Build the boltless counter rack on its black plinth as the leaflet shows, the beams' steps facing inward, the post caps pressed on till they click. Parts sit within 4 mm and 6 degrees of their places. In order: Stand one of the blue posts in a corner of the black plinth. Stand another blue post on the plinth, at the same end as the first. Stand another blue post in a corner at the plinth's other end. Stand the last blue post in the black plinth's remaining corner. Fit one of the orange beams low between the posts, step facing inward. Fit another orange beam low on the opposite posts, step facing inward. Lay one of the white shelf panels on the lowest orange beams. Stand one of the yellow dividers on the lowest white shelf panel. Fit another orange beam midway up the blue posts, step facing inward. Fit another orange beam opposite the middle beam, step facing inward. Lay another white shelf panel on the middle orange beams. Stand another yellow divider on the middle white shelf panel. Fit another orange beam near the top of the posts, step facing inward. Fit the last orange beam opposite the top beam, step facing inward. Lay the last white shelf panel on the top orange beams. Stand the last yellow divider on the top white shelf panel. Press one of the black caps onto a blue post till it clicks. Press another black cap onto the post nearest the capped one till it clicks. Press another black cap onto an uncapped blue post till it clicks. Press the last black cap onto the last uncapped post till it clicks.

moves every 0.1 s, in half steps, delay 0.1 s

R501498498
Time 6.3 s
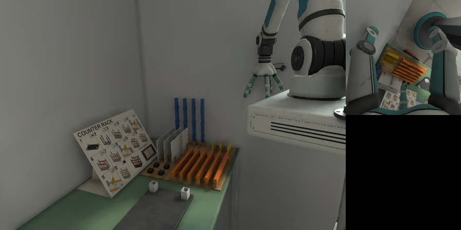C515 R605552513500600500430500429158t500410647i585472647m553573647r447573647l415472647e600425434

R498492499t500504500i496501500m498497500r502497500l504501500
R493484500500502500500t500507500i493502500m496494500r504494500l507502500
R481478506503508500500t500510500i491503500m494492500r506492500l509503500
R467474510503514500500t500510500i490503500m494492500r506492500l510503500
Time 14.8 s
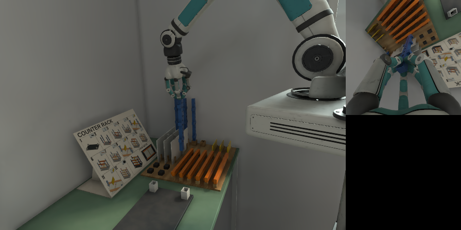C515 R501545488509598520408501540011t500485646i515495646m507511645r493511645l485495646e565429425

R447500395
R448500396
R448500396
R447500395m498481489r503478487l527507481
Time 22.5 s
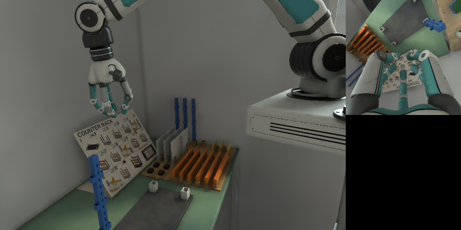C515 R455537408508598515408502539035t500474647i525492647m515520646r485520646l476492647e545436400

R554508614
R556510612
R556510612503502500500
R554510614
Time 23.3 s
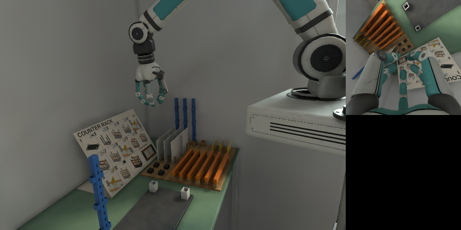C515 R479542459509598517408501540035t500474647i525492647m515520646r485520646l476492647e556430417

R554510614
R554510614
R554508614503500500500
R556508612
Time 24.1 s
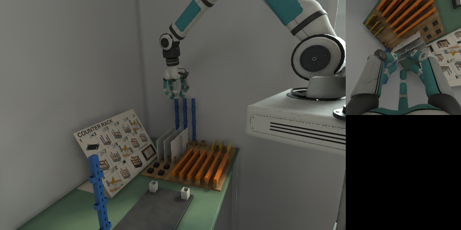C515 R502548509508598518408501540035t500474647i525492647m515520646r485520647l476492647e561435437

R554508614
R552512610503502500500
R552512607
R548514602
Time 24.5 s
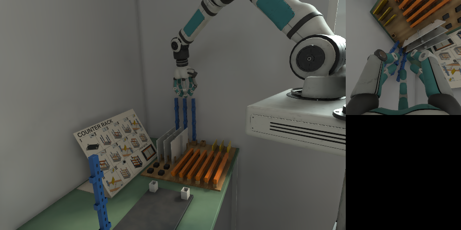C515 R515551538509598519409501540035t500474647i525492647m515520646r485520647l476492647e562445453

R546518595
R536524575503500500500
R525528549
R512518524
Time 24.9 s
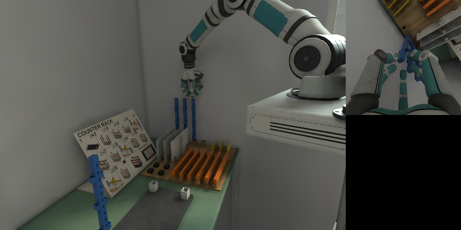C515 R523555555509598519409501540035t500474647i525492647m515520646r485520647l476492647e564453462

R504506505
R501498498502500501500
hold
R502498497
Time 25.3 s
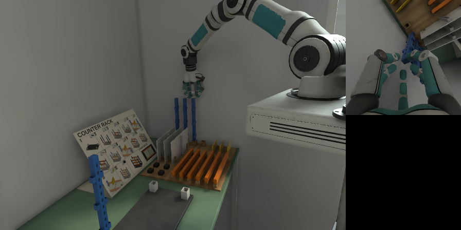C515 R524557559509598520408500540035t500474647i525492647m515520646r485520647l476492647e564455464

R500512497
R497526498
R497534498
R498534499503498500500
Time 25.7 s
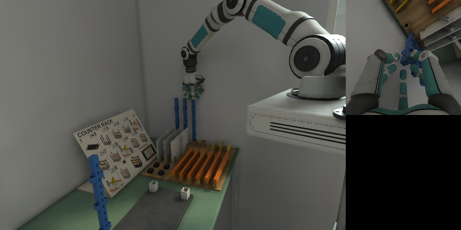C515 R524561559509598520409500540035t500474647i525492647m515520646r485520647l476492647e563457465

R500522497
hold
hold
hold
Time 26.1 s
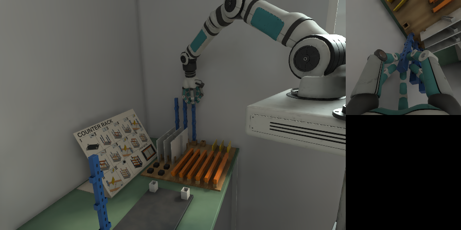C515 R523565559509597521408500540035t500474647i525492647m515520646r485520647l476492647e562458465

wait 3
R502500497
hold
R501498498
hold
hold
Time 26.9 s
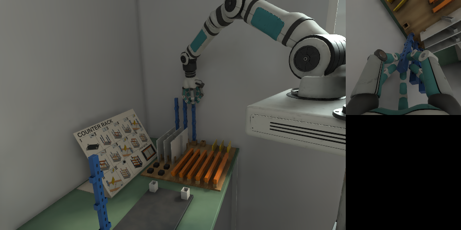C515 R523566558509597521408500540035t500474647i525492647m515520646r485520647l476492647e562458465

Rt500503500i497501500m499499501r502498500l503501500
Rt500506500i495502500m498497501r503496500l505501500
Rm497496500
Rt500506500i495502500m497495500r503496500l505501500
Rt500506500i495502500m497495500r503496500l505502500
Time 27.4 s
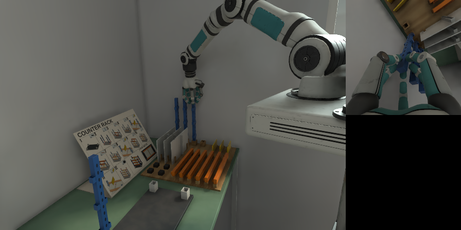C515 R523566558509597521408500540025t500480647i520494647m512517647r488517647l480493647e562458465

Rt500506500i495502500m497496500r503496500l505502500
Rt500506500i494502500m496495500r503496500l505502500
Ri499500499m499499499l501500499
Rt500506496i490503494m494491494r506492495l510503494
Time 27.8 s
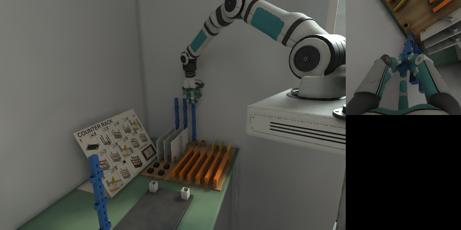C515 R523565558509597521408500540018t500485648i517495648m510514648r490514648l483495648e562458465

Rt500513491i481506487m489483487r511484487l520506487
R501498498t500519486i473508481m484477481r515478480l527508480
Rt500519488i475508483m487479484r513479483l526508482
Rm489480485r510480485
hold
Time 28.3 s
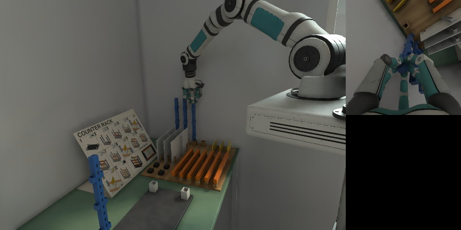C515 R523566558509597521408500540012t500486646i515496646m507512645r494512645l484496646e562458465

Ri475507483m490479485l526507483
hold
Rr508479486
R501488498
R501462498m491479486
R501436498
R502416497
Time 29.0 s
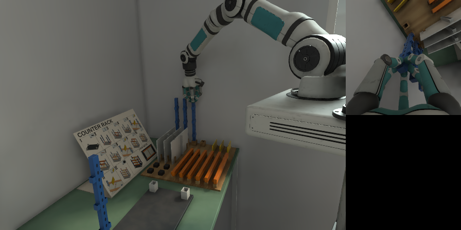C515 R523560558509597521408500540012t500486646i515496646m507512645r493512645l485496646e563455464

R500414480m492479486r507478486l526506482
R495434441
R490458404
R488478386
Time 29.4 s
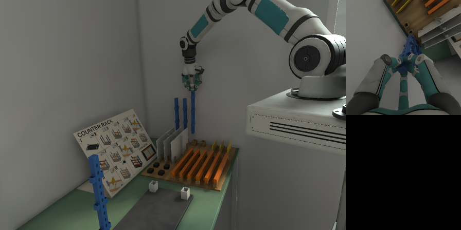C515 R523546553509597522408499540012t500486646i515496646m507512645r493512645l485495646e565447457

R488490380497500500500t500519487m493479486r506479486l526507482
R487496378
R487498378
R487498378m494479487r505479487
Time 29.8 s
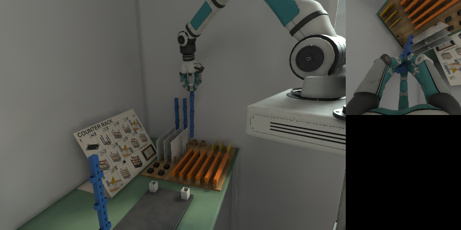C515 R519543527508597521408499539012t500486646i515495646m507512645r493512645l485495646e568434441

R489498379
R488498380
R486498379496500499500
R483498380m495479487r504479487
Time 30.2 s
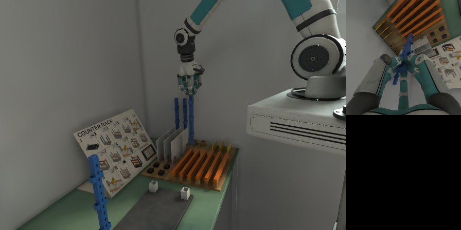C515 R516543500508597521408499540012t500486646i515495646m507512645r493511645l485495646e572426427

R482500381
R479500382
R479500382t500520487i474507482m496479487r503479487l527508481
R476502382
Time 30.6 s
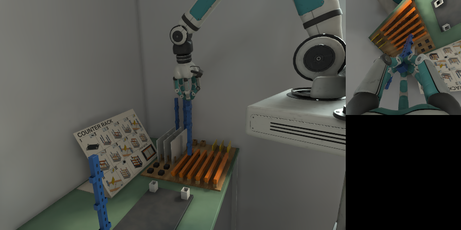C515 R511544473509598520408500539012t500486646i515495646m507512645r493511645l485495646e575423415

R474502382
R471502383m496479488r502479488
R468502383496500499500
R465502383
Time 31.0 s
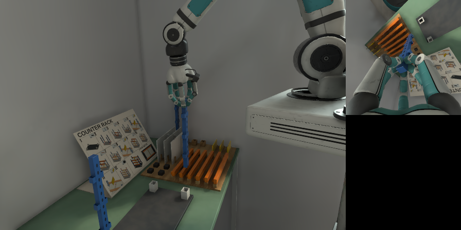C515 R505544446509598520408500540012t500486646i515495646m507511645r493511645l485495646e576421408

R462504384
R458504386i474508482m497479488r501479489
R458504386
R458504386
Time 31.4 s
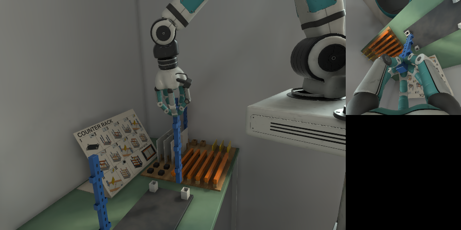C515 R497546421510598519408501539012t500486646i515495646m507511645r493511645l485495646e571422403

R458506386
R457506387497500500500m498479489r500479489
R456506389
R459506391
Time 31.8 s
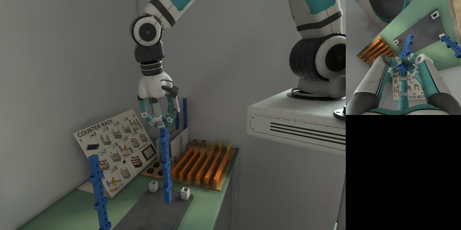C515 R487547396510598519408501540012t500486646i515495646m508511645r493511645l485495646e563426396

R463510397497500500500
R464512402m499479489
R468516416
R479524439497500500500
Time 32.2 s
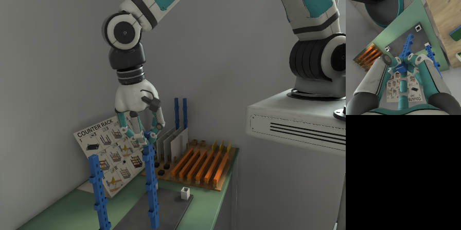C515 R478550372510598518408502540012t500486646i515495646m508511645r493511645l485495646e553432386

R489522464
R495510486
R501500498
R503498502499500502500
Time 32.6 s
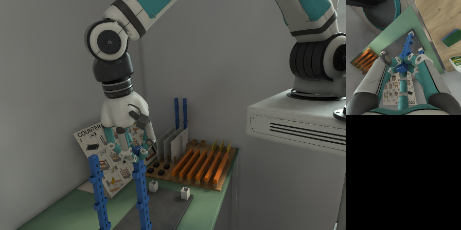C515 R474554363510598517408502540012t500486646i515495646m508511645r493511645l485495646e548436382

hold
hold
Rt500521486i473507481m500479489r499479489l527507480
hold
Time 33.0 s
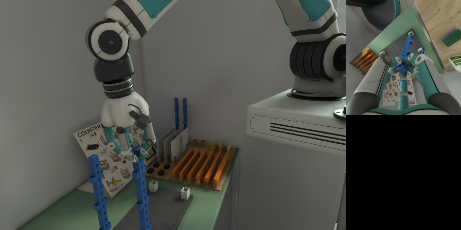C515 R474554363509598517408502540012t500486646i515495646m508511645r493511645l485495646e548436382

hold
R503496502
hold
hold
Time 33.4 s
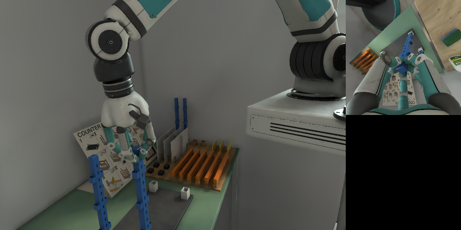C515 R474554363509598517408502540012t500486646i515495646m508511645r493511645l485495646e548436382

hold
R502500501
R500504500r499480490l527507481
R500508500
R502508501
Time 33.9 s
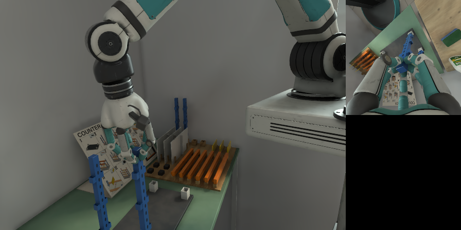C515 R474555363509598517408502540012t500486646i515495646m508511645r493511645l485495646e548436382

R502508501
R502508501
R503508502
R503508502
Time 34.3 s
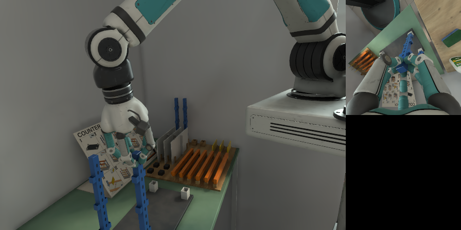C515 R474558363510598517408502540012t500486646i515495646m508511645r493511645l485495646e546437382

R503510502
R504510501
R504508501499498502500
R503508502
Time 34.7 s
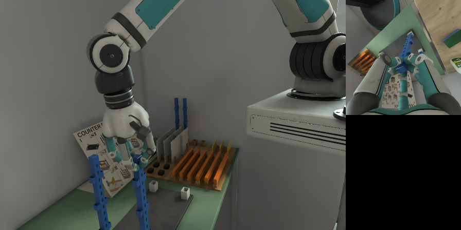C515 R474560363509598517408502539012t500486646i515495646m508511645r493511645l485495646e546438381

R503508502
R503510502
R503510500
R503508500
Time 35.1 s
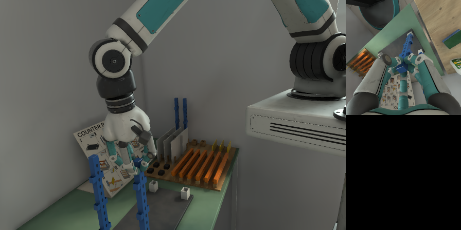C515 R474563364509598516408502539012t500486646i515495646m508511645r493511645l485495646e545439381

R504508501t500522485i473506481m500480490r499481491l527506481
R503508502
R502508501
hold
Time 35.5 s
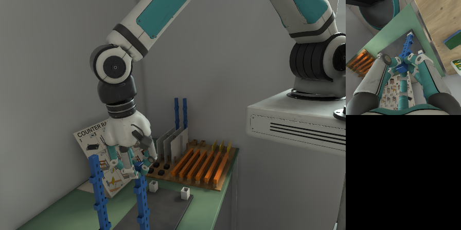C515 R474565364509598516408502539012t500486646i515495646m508511646r493511645l485495646e544440381

R504498501
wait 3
R502498501
hold
Rt500518488i478504486m498485492r501485493l523504485
Rt500507496i491502495m500494497r500494497l509502495
R503496500t500499500i501500500m501500500r499500500l500500501
Rm501500500r499500500l499500500
Rm501500500r499500500
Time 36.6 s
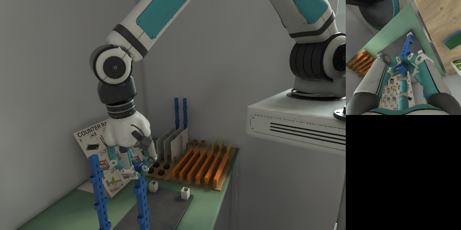C515 R474565364509598516408502539014t500484647i516495646m508512646r493512645l484494647e544440381

Rt500500499i500500499m501500500r499501500l500500499
Rt500498499i502499499m502502499r498502499l498499499
Rt500493499i506498500m505506500r495506500l494498499
Rt500490499i509497500m506508500r494507500l492497499
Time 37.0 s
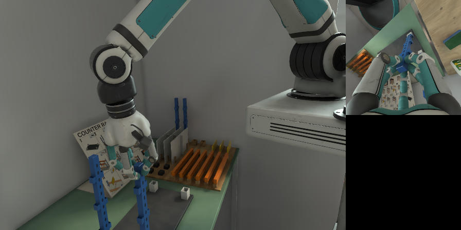C515 R474565364509598516408502539018t500482646i518494646m509514645r491514645l482494646e544440381

Rt500493501i506498501m505506501r495506502l494498501
Rt500497501i502499501l498499501
R503488502t500500501l500500501
R503476502r499500500
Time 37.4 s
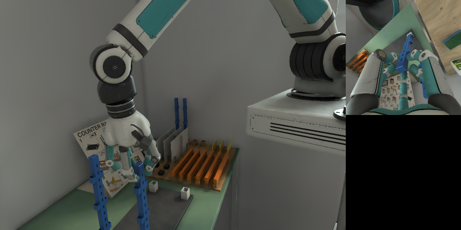C515 R474564364509598516408502539035t500474647i524492647m515520646r486521647l476492647e544439381

R503462500
R503452500
R503428510
R508406523
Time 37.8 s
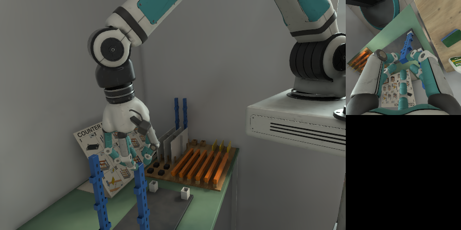C515 R474555364509598516408502539035t500474647i524492647m515520646r485520646l476492647e547437382

R513408552
R518428586
R521456608
R523480615501502498500
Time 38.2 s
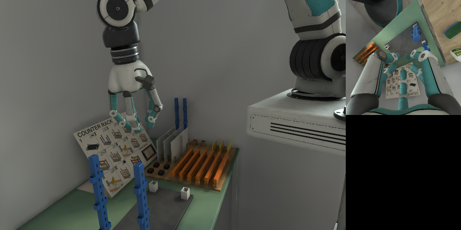C515 R477538378508598516408501539035t500474647i524492647m515520646r485520646l476492647e558429389

R524494618
R524504618503500500500
R525508619
R525510619
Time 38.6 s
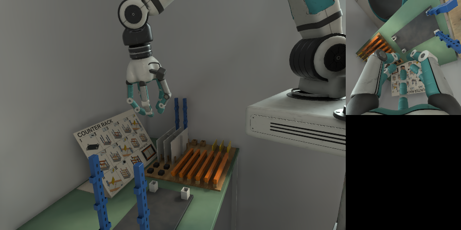C515 R482537404509598517408502539035t500474647i524492647m515520646r485520646l476492647e564425398

R524508618
R524510618
R524510618
R526510618503500500500
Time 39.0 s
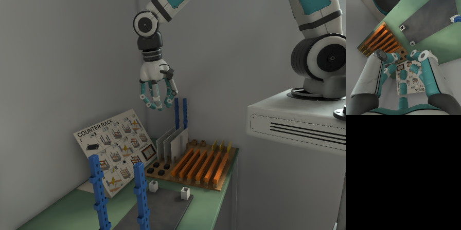C515 R487540431509598517408502539035t500474647i524492647m515520646r485520646l476492647e566424405

R526510618
R525510616
R524508618
R524508618504500501500
